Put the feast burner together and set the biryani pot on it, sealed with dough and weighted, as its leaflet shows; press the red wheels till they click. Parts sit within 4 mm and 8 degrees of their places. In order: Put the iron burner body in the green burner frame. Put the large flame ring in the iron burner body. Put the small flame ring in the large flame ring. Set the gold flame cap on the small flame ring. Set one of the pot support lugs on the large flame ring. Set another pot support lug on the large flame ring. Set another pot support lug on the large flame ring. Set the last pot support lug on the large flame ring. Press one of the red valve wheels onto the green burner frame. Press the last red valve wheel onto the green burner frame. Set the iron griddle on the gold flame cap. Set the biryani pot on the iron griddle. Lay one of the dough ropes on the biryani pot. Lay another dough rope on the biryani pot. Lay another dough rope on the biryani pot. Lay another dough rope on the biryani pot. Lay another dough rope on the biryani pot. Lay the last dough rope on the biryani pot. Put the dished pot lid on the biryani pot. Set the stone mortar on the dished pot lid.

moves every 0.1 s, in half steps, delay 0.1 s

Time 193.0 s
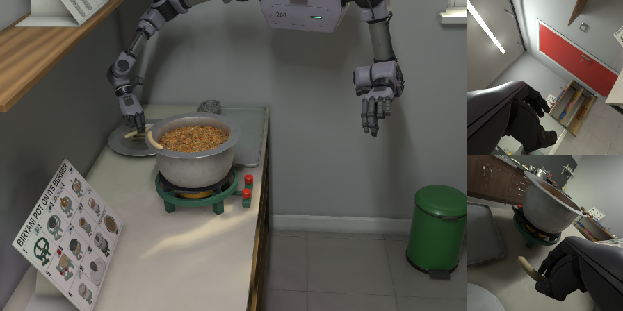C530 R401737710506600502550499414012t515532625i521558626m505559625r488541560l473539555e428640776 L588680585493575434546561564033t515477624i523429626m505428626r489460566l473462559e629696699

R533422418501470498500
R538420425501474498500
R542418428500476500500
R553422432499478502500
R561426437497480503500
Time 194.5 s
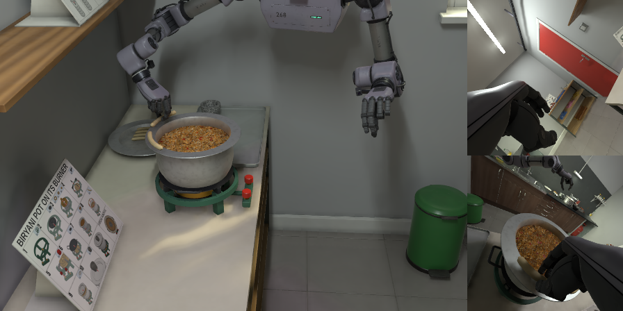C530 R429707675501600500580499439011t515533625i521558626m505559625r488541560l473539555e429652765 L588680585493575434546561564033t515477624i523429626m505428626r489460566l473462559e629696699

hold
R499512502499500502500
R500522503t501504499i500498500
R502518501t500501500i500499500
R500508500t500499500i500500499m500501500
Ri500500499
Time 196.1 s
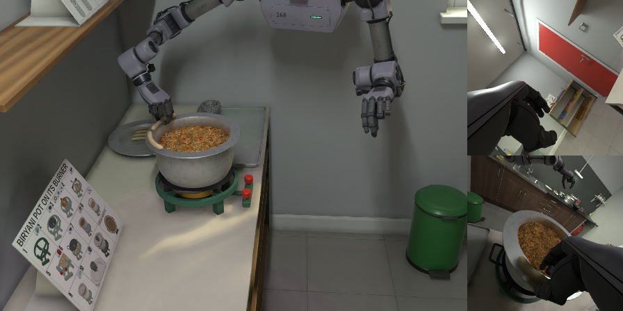C530 R429710675500600500580500439027t515526625i522568626m505567625r489540566l473538559e430654765 L588680585493575434546561564033t515477624i523429626m505428626r489460566l473462559e629696699

R497460500
R494450500503504500500t500503500i500498500m500498500
R480456504513520498500
R465470507524536497500
R454488511529548496500
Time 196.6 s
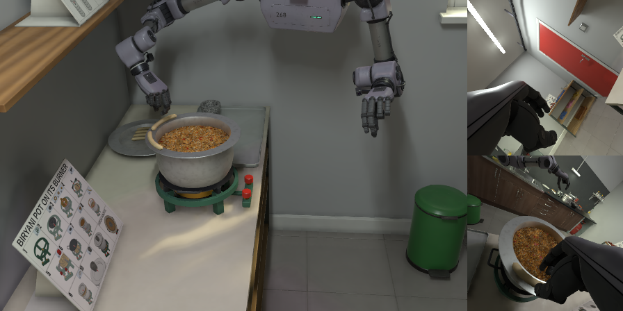C530 R428701676501600504576502435023t515528625i522565626m505566625r489540566l473538559e425643766 L588680585492575434546561564033t515477624i523429626m505428626r489460566l473462559e629696699

R450502515531554497500
R448510521533558499500
R452514525530558499500
R455522528530560502500
R457528532529560503500
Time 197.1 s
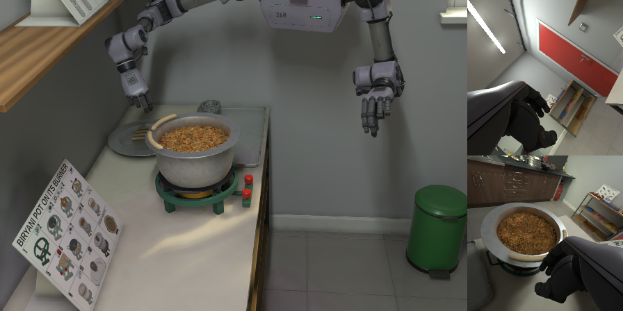C530 R415701682513595529535523409021t515529625i522565626m505565625r489540566l473538559e424641765 L588680585492575434546561564033t515477624i523429626m505428626r489460566l473462559e629696699

R464536533526560504500
R469540534525558505500
R473546535526560506500
R476550537525562508500
R482550540521560510500
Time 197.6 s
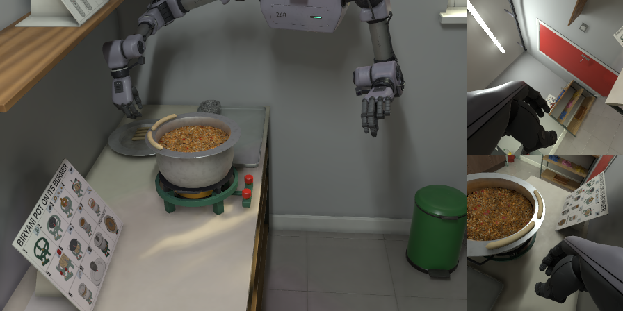C530 R406710691530586541482547414021t515529625i522565626m505565625r489540566l473538559e426644767 L588680585492575434546561564033t515477624i523429626m505428626r489460566l473462559e629696699

R484548544519560511500
R485548545519560511500
R487548546520562514500
R489546551518564516500
R490544552517562514500
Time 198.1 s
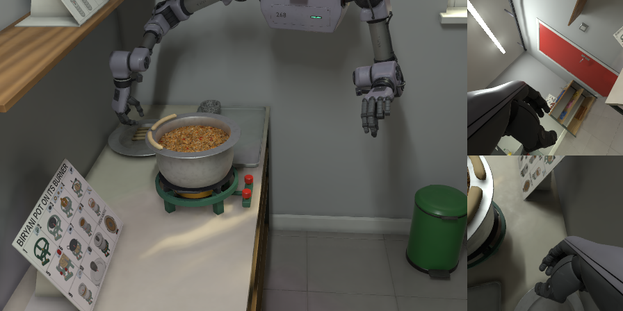C530 R402724703544583535435556449021t515529625i522565626m505565625r489540566l473538559e430648772 L588680585492575434546561564033t515477624i523429626m505428626r489460566l473462559e629696699

R492544553514560514500
R493544554513562516500
R495540556514562517500
R496540557514562517500
R498540558511560518500
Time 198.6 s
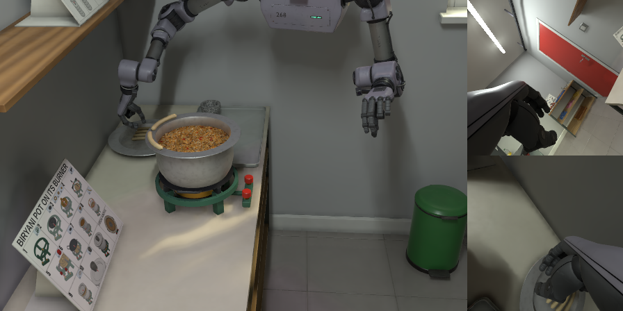C530 R400736717548586518413548504021t515529625i522565626m505565625r489540566l473538559e435653777 L588680585492575434546561564033t515477624i523429626m505428626r489460566l473462559e629696699

R499540560511562518500
R499538560511560518500
R501540561512562520500
R501540561512562520500
R504538561512562520500
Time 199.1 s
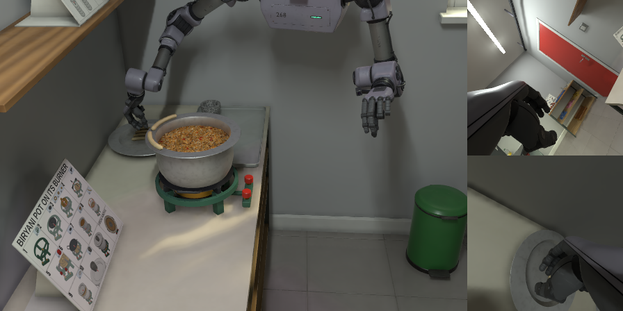C530 R399747733539592502424531557021t515529625i522565626m505565625r489540566l473538559e441659781 L588680585492575434546561564033t515477624i523429626m505428626r489460566l473462559e629696699

R504538561512562520500
R503538558512560520500
R505536556510560522500
R506536558512560523500
R506534555512556520500
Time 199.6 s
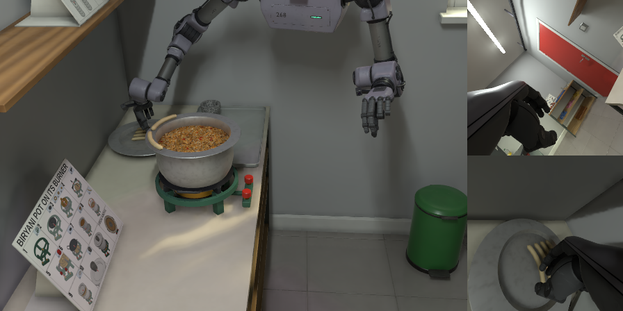C530 R399757749519598494465512593021t515529625i522565626m505565625r489540566l473538559e449667781 L588680585493575434546561564033t515477624i523429626m505428626r489460566l473462559e629696699

R505530546510550519500
R503524537510542516500
R504518527507530511500
R503510515504518508500
R501504508502508504500
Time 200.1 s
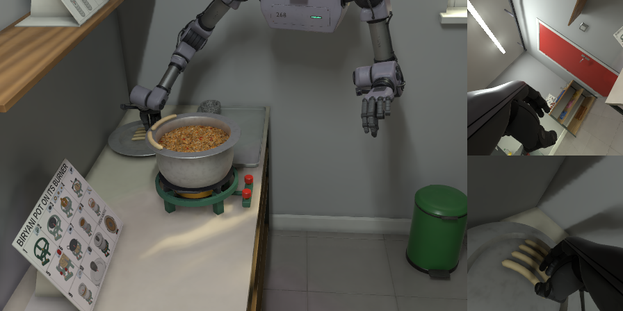C530 R400765761501600499507501600021t515529625i522565626m505565625r489540566l473538559e453673778 L588680585493575434546561564033t515477624i523429626m505428626r489460566l473462559e629696699

hold
hold
hold
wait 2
R486514501
R476530503501500498500
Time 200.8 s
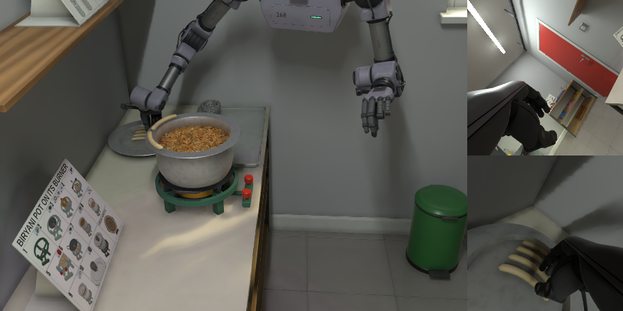C530 R400766762499600500510500599021t515529625i522565626m505565625r489540566l473538559e453674778 L588680585492575434546561564033t515477624i523429626m505428626r489460566l473462559e629696699

R480534502
R486532501
R493526502
R498518499
R499508492
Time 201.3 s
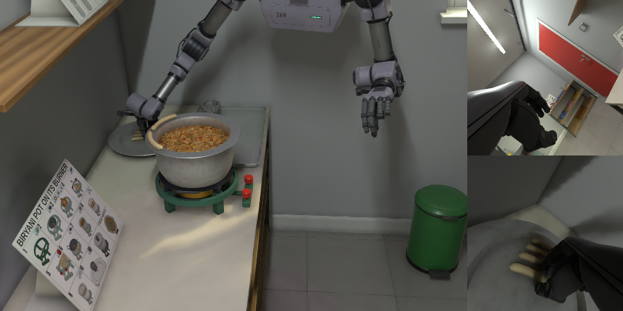C530 R396774763500600500511500599021t515529625i522565626m505565625r489540566l473538559e455680767 L588680585493575434546561564033t515477624i523429626m505428626r489460566l473462559e629696699

R499504486
R500502482
R499500483t500503499i500496499m500498500
R499502492t500506499i499493499m500495500
R500504500t500506500m500495500
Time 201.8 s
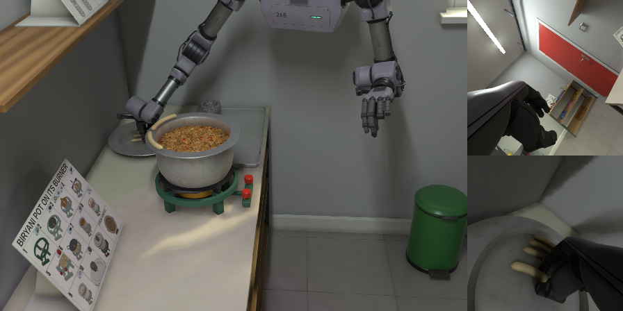C530 R395775759500600500510500599020t515530625i522564626m505565625r489540566l473538559e455682763 L588680585493575434546561564033t515477624i523429626m505428626r489460566l473462559e629696699

Rt500504500i500496500m500495500
Rt500499500i500501500m500497500
Rt501504498i500498499m500498499r500500499l500500499
R500502500t501505498r500500497l500500498
Rt501506499l500500497
Rm500498499r500500497
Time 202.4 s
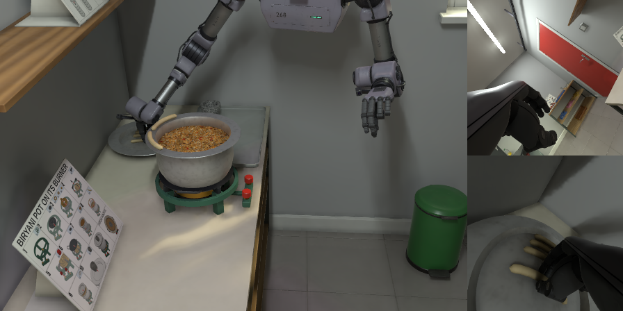C530 R395775759500600500510500599012t515533624i522559625m505560625r489540565l473538558e455682763 L588680585492575434546561564033t515477624i523429626m505428626r489460566l473462559e629696699

Rr500501498l500501498
Ri500498500r500501498
R499496502
R499476502
R500454494498496499500
R502440473494482498500
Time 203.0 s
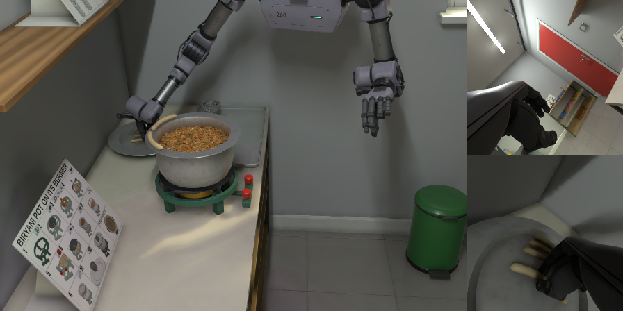C530 R395773759500600500510500599011t515534624i522560625m505560625r488541561l473539555e455681765 L588680585493575434546561564033t515477624i523429626m505428626r489460566l473462559e629696699

R508434444491468498500
R513440417490454497500
R516448398487444497500
R518452392488444495500
R519450391488446495500
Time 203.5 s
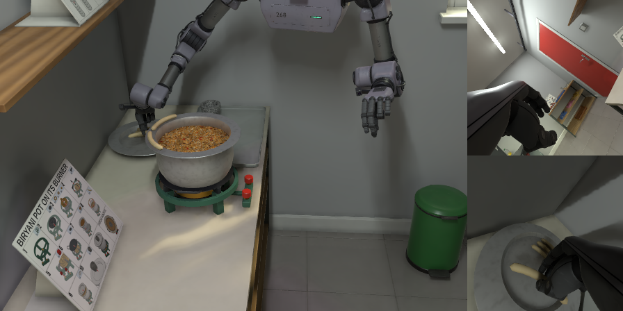C530 R397757742503600493477508597011t515534624i522560625m505560625r488541561l473539555e452674777 L588680585492575434546561564033t515477624i523429626m505428626r489460566l473462559e629696699

R517448391490448494500
R514448394490450494500
R511446394489452491500
R506444395491454489500t499503499i500497499l500500499
R500442392492454488500
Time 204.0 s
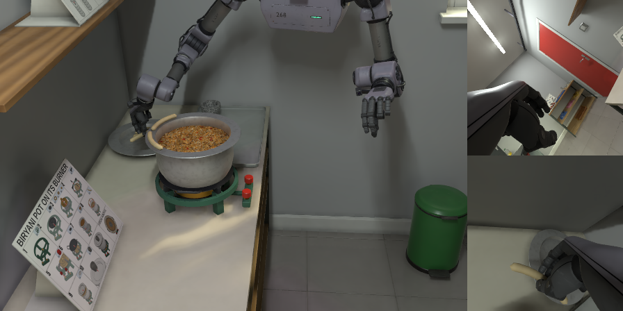C530 R402741710516598487432520571011t515534624i522560625m505560625r488541561l473539555e453679768 L588680585493575434546561564033t515477624i523429626m505428626r489460566l473462559e629696699

R495442391490456487500
R494446395490458487500
R493444394492458491500
R494444393494462495500
R497442392493464496500
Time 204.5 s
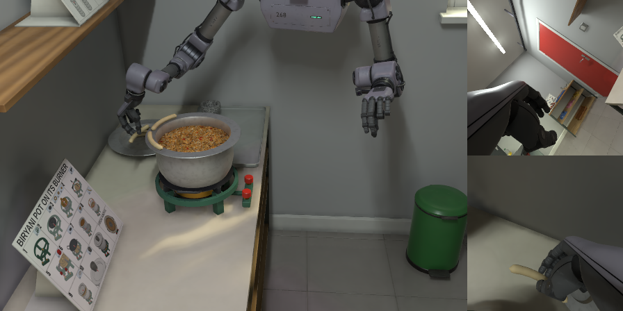C530 R401725680531595489413532536011t514534624i521559625m505560625r488541561l473539555e451683744 L588680585493575434546561564033t515477624i523429626m505428626r489460566l473462559e629696699

R500440395492464501500
R509438397490466505500
R522438400491466508500t501504499
R536440402491462511500
R554448409495458512500
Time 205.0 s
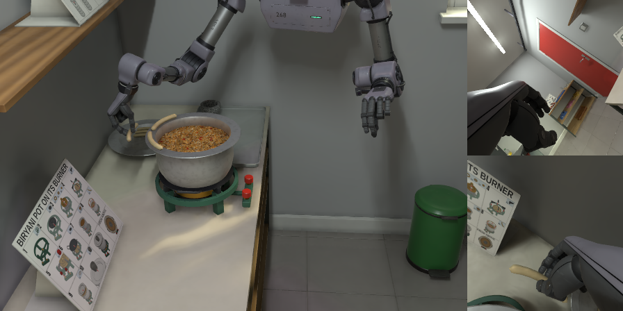C530 R403710654532595492405532506011t514534624i521559625m505560625r488541561l473539555e455683722 L588680585493575434546561564033t515477624i523429626m505428626r489460566l473462559e629696699

R571456410500454513500
R582466415501448511500
R589474423502442513500
R588484436502438513500
R585492446499436510500
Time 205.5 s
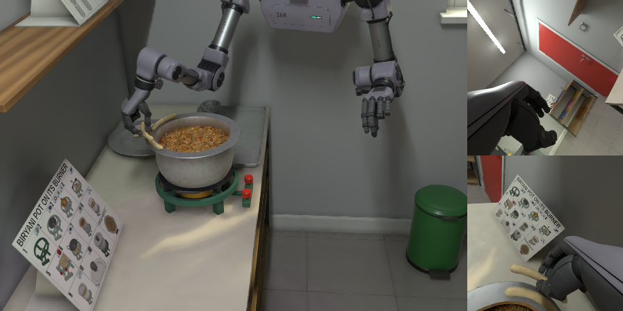C530 R422699631521598504410521462011t515534624i521559625m505560625r488541561l473539555e473683700 L588680585493575434546561564033t515477624i523429626m505428626r489460566l473462559e629696699

R577496458495434509500
R571500469494436508500
R566506478491436508500
R561510484489436507500
R557516491486440507500
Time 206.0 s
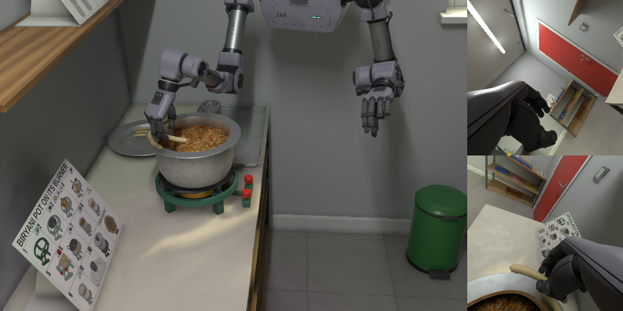C530 R442698620507599509447512416011t515534624i521559625m505560625r488541561l473539555e488686696 L588680585493575434546561564033t515477624i523429626m505428626r489460566l473462559e629696699

R549522495486448504500
R535534499490462502500
R520538498493476502500
R508530499
R502516501498498499500
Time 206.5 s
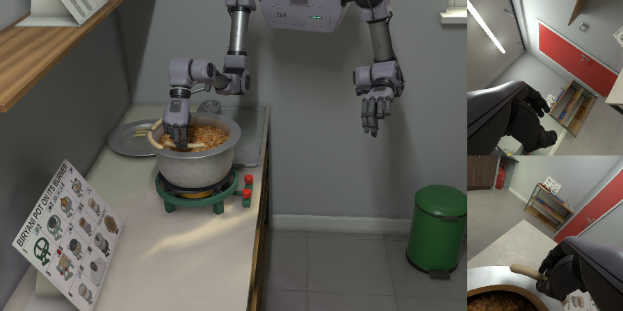C530 R454706618500600500487500401011t515534624i521559625m505560625r488541561l473539555e494691704 L588680585493575434546561564033t515477624i523429626m505428626r489460566l473462559e629696699

R500506500
hold
hold
hold
hold
R500508500
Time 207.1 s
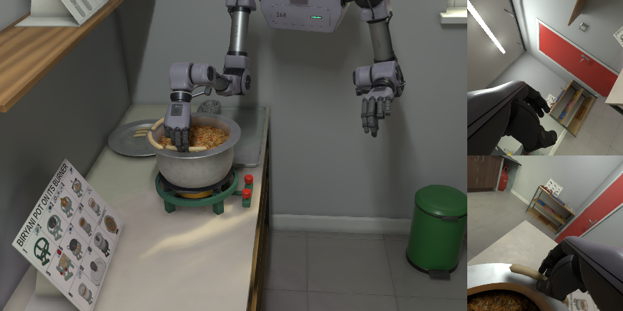C530 R454707618500600500487500401011t515534624i521559625m505560625r488541561l473539555e494691705 L588680585493575434546561564033t515477624i523429626m505428626r489460566l473462559e629696699

R500516500
R500516500
R498512499t501503499i500499500m500499500
R498508499t500501500
R500506500t500499500i500500499m500501500
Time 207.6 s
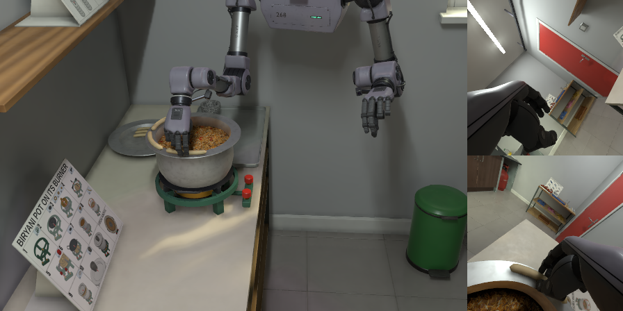C530 R454711618500600500487500401011t515534624i522559625m505560625r488541561l473539555e494691706 L588680585492575434546561564033t515477624i523429626m505428626r489460566l473462559e629696699

Ri500501500
Rt500499500m500501500
Rt500499500i500502500m500502500
Rt500497500i500503500m500503500
Rt500495500i501506500m500505500r500500502l500500501
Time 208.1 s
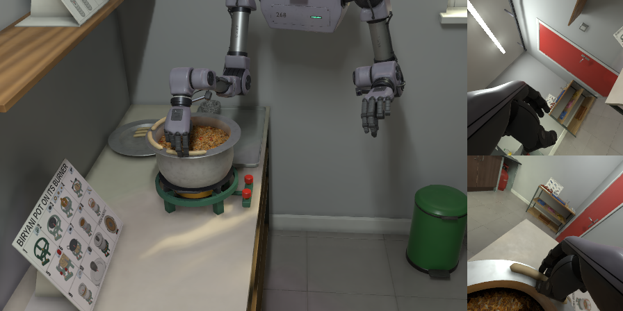C530 R454711618500600500487500401015t515532625i522561625m505562625r488541561l473539555e494692706 L588680585492575434546561564033t515477624i523429626m505428626r489460566l473462559e629696699

Rr500499503l500499503
Rm500503500r500499504l500499504
hold
R500498500r500500502l500500502
R500488500
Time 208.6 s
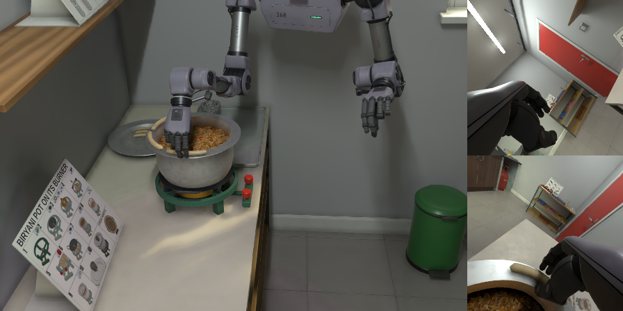C530 R454711618500600500487500401025t515527624i522567625m505567625r489540565l473538559e494692706 L588680585492575434546561564033t515477624i523429626m505428626r489460566l473462559e629696699

R500476500
R499458502
R493448505501504498500t500502500i500498500m500498500
R472450526506512492500t501505499m500498499
R448458553512522486500t500501500i500499500m500499500
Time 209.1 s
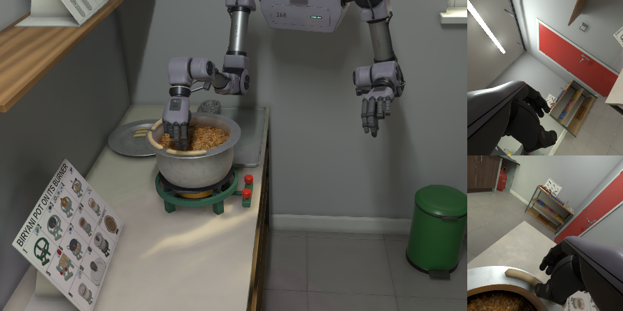C530 R453701619502600501484501401023t515528624i522566625m505566625r489540566l473538559e493690703 L588680585493575434546561564033t515477624i523429626m505428626r489460566l473462559e629696699

R428478575517532483500
R422494586518536481500
R420504592521536481500
R420510595523536483500
R421512596521536484500
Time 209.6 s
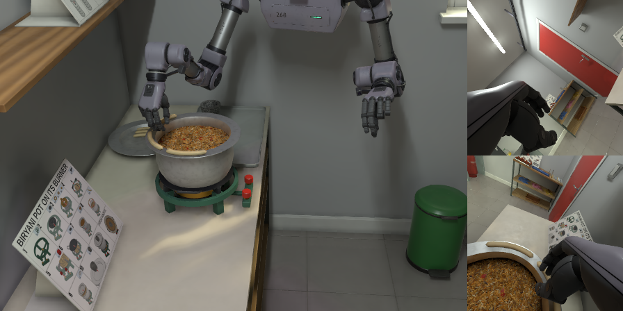C530 R432698644522596515454524414022t515529624i522565625m505565625r489540566l473538559e461687721 L588680585492575434546561564033t515477624i523429626m505428626r489460566l473462559e629696699

R426514597523534485500
R427518601524534487500
R434524599526536488500
R442536600526540488500
R449548601525544489500
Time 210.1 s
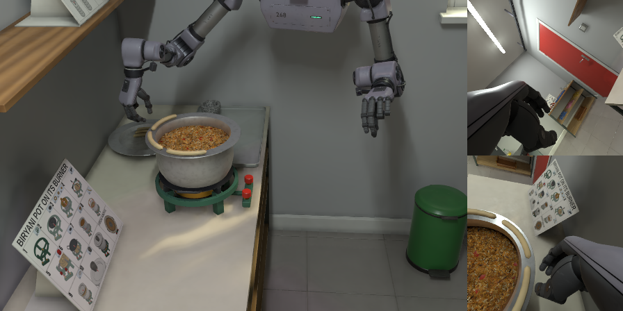C530 R414704672541587526434548443022t515529624i522565625m505565625r489540566l473538559e439672748 L588680585492575434546561564033t515477624i523429626m505428626r489460566l473462559e629696699

R462566594522550490500
R476582584521554491500
R484592578522560493500
R489590572521562494500
R491586569521562497500
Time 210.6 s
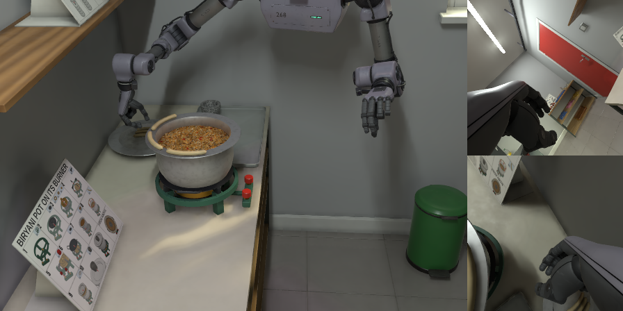C530 R408723693559579517422561488022t515529624i522565625m505565625r489540566l473538559e437666761 L588680585492575434546561564033t515477624i523429626m505428626r489460566l473462559e629696699

R493580567521560502500
R496572567522562508500
R498568574521562512500
R498560582521562515500
R500552584520560517500
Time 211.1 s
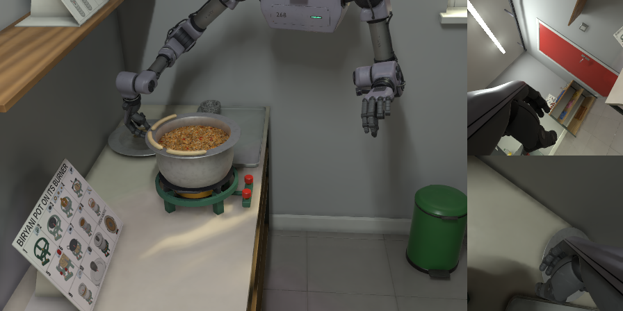C530 R407745714558581495431552550022t515529624i522565625m505565625r489540566l473538559e443670769 L588680585492575434546561564033t515477624i523429626m505428626r489460566l473462559e629696699

R499548588520558522500
R498542592522556524500
R495540598523558525500
R494536600522558527500
R494532603522556527500
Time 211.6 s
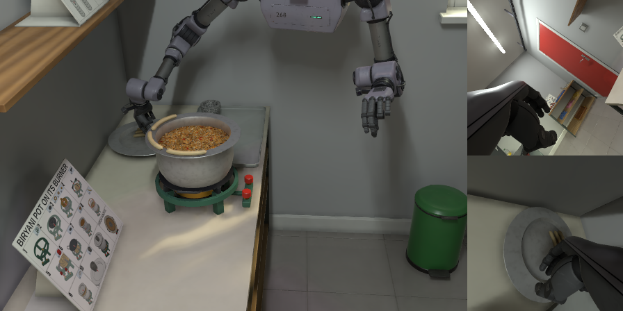C530 R405756737536593487457528586022t515529624i522565625m505565625r489540566l473538559e447669777 L588680585492575434546561564033t515477624i523429626m505428626r489460566l473462559e629696699

R493530604524554528500
R491528600522554529500
R493522589518548526500
R495518574516538521500
R496512554513528516500
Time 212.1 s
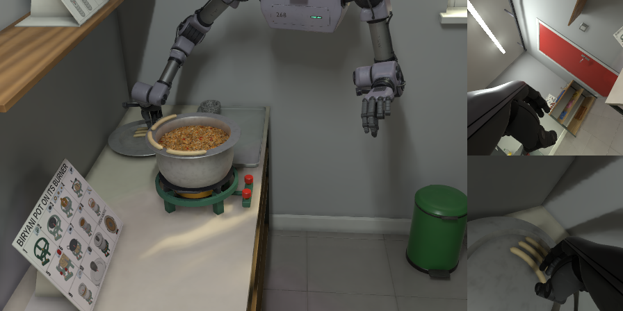C530 R402764765505600497503503600022t515529624i522565625m505565625r489540566l473538559e452669783 L588680585492575434546561564033t515477624i523429626m505428626r489460566l473462559e629696699

R498508530508516509500
R497504513505506504500
R500500503502502501500
hold
R500500500
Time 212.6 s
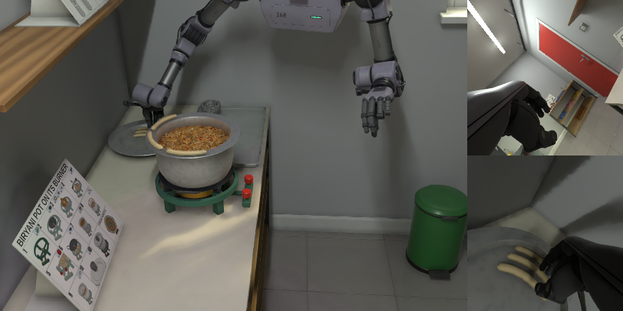C530 R401765770500600500511500599022t515529624i522565625m505565625r489540566l473538559e453670783 L588680585493575434546561564033t515477624i523429626m505428626r489460566l473462559e629696699

hold
hold
hold
R486514501
R472530502
R476536501
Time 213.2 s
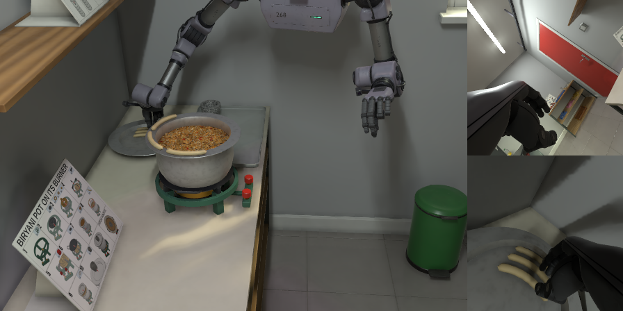C530 R400767770501600500511500599022t515529624i522565625m505565625r489540566l473538559e453671782 L588680585493575434546561564033t515477624i523429626m505428626r489460566l473462559e629696699

R486534501
R494526500
R497516497
R496508492
R499504486
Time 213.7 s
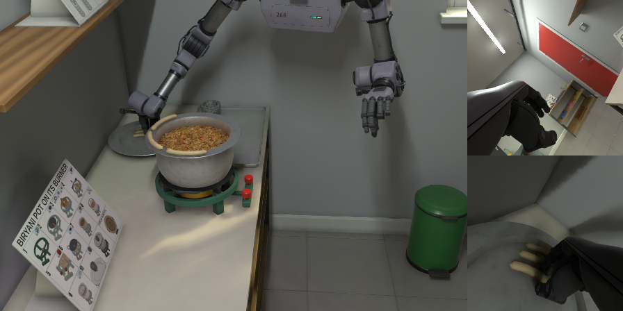C530 R396774770501600500511500599021t515529624i522565625m505565625r489540566l473538559e455678772 L588680585493575434546561564033t515477624i523429626m505428626r489460566l473462559e629696699

R500502482
R499500483t500502500i500498500m500498500
R499502492t500505500i500495500m500495500
R500504500m500495500
R500504503t500505500i500495500m500495500
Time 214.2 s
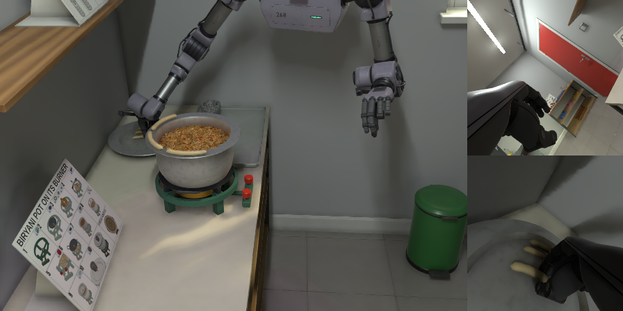C530 R396775766500600500510500599018t515531625i522563625m505563625r489540566l473538559e455680768 L588680585493575434546561564033t515477624i523429626m505428626r489460566l473462559e629696699

Rt500501500i500495500m500495500
Rt501502499i500499499m500499499
Rt501505498i500499499m500499499r500500499l500500499
Rt501506498r500500497l500500498
Rt500506499i500497500m500498500l500500497
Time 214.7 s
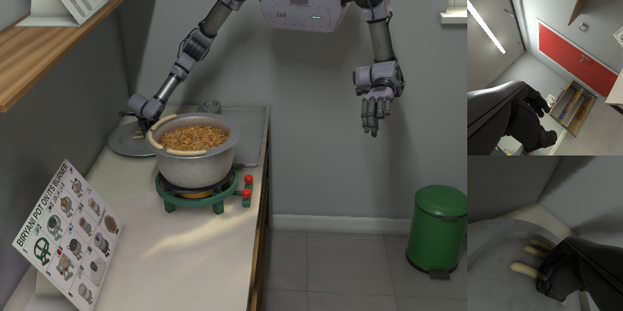C530 R396775767500600500510500599012t515534624i522560625m505560625r489540564l473538558e455680768 L588680585493575434546561564033t515477624i523429626m505428626r489460566l473462559e629696699

Rt500505499m500497499r500500497
hold
R500496500i500497499r500501498l500501499
R500476500
R497452497499496502500
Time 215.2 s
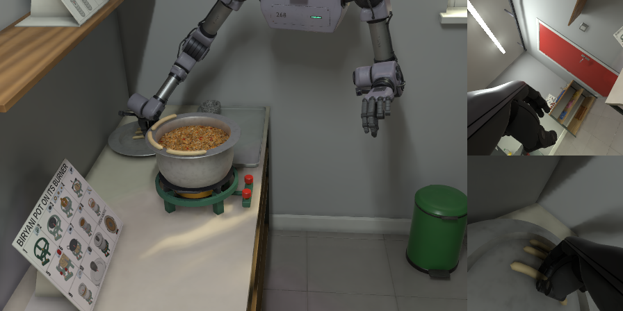C530 R396773766500600500511500599011t515534624i522559626m505559625r488541561l473538556e455679771 L588680585493575434546561564033t515477624i523429626m505428626r489460566l473462559e629696699

R496440483498478499500
R500440466498458496500
R503448450498444496500
R503456444498438496500
R502462442498436493500
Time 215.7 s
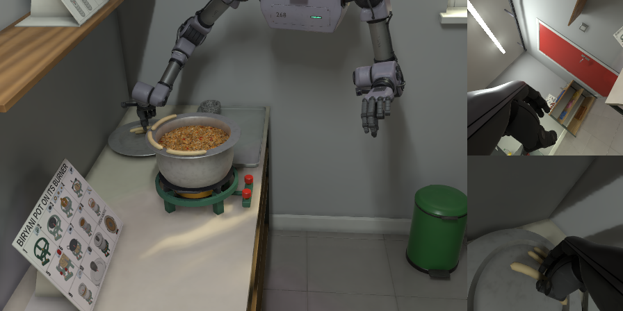C530 R396760758502600500477501597010t515534624i522559625m505559625r488541561l473539555e452670782 L588680585492575434546561564033t515477624i523429626m505428626r489460566l473462559e629696699

R501464440498434493500
R499468439500434494500
R501468438500436494500
R502468436500436494500
R500470435500436494500
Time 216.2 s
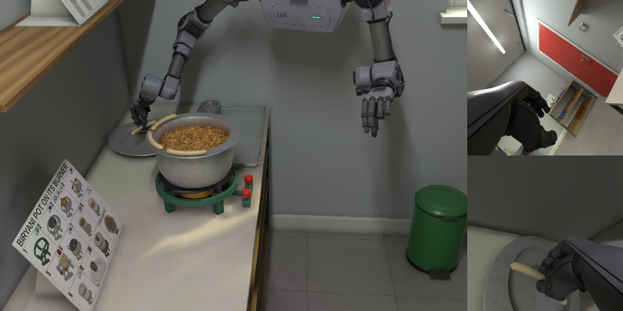C530 R397749740508600503420505560010t515534624i522559625m505559625r488541561l473539555e451664788 L588680585492575434546561564033t515477624i523429626m505428626r489460566l473462559e629696699

R502470433501436493500
R503468432502436491500
R501468430503434490500
R501468430503436490500
R501466430505436488500
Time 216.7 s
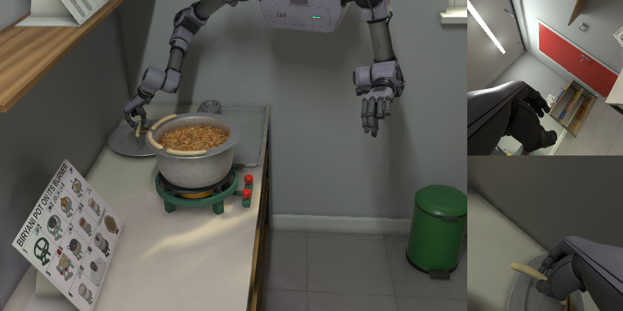C530 R397740722512599512401512504010t515534624i522559625m505559625r488541561l473539555e446659786 L588680585493575434546561564033t515477624i523429626m505428626r489460566l473462559e629696699

R503464432505436488500
R502462433506434487500
R502462436507436485500
R502460439509438487500
R504454440507436485500
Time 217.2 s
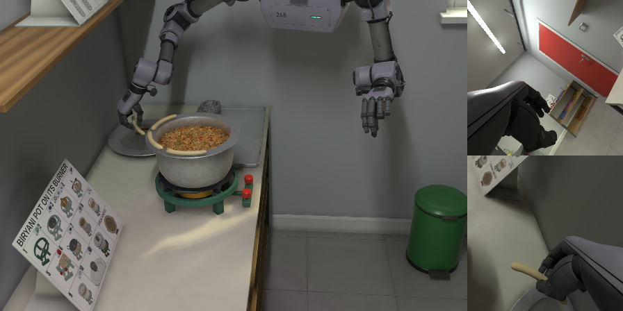C530 R398730704512596527418525448010t515534624i522559625m505559625r488541561l473539555e437654780 L588680585493575434546561564033t515477624i523429626m505428626r489460566l473462559e629696699

R506450447507438485500
R507446451509438484500
R513444456507438482500
R518440460506438481500
R525434461504436483500
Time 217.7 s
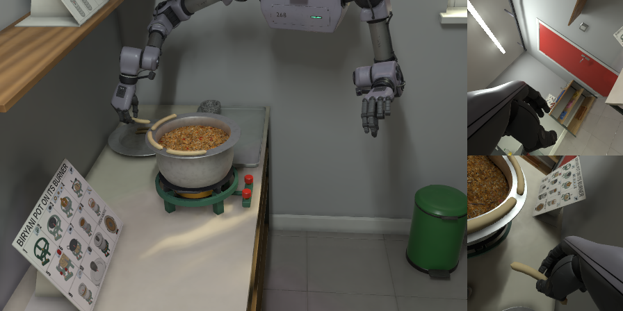C530 R401715692507592539465539415010t515534624i522559625m505559625r488541561l473539555e429647771 L588680585493575434546561564033t515477624i523429626m505428626r489460566l473462559e629696699

R539432457499436483500
R559442453492438485500
R575454448486438486500
R590468443482440487500
R600480438478440489500
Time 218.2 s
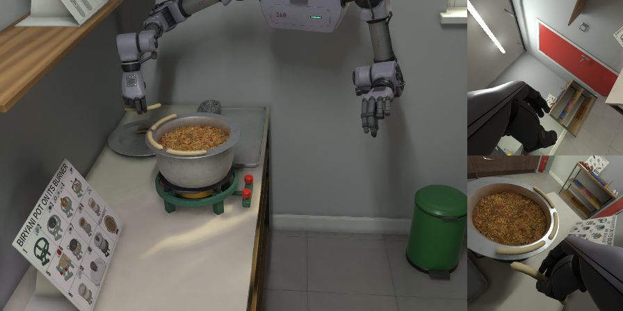C530 R415701679498594534519534408010t515534624i522559625m505559625r488541561l473539555e427648765 L588680585493575434546561564033t515477624i523429626m505428626r489460566l473462559e629696699

R604488439475442489500
R604494442474442491500
R598498447477444493500
R591500451480450493500
R572500461484460494500
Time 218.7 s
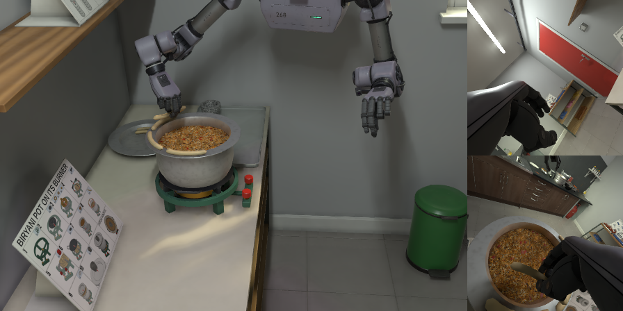C530 R442699663493599509568511427010t515534624i522559625m505559625r488541561l473539555e440672751 L588680585493575434546561564033t515477624i523429626m505428626r489460566l473462559e629696699

R549502473488470495500
R530502483493480496500
R514500493
R504500498498498499500
hold
